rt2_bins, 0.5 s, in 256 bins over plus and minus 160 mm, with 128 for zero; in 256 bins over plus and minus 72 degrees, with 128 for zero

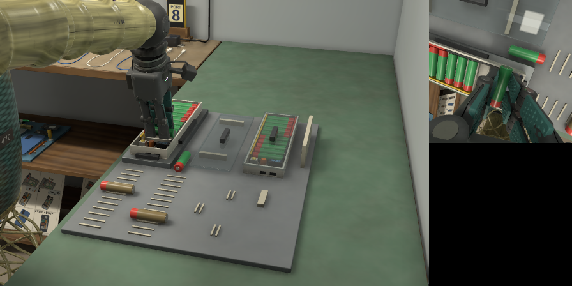R 528 64 84, 0 23 -97, 0 -97 -23, 18. Camera 880 -876 541, -22 87 -44, 97 25 1

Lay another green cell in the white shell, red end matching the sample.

0 117 160 119 130 128 128 228
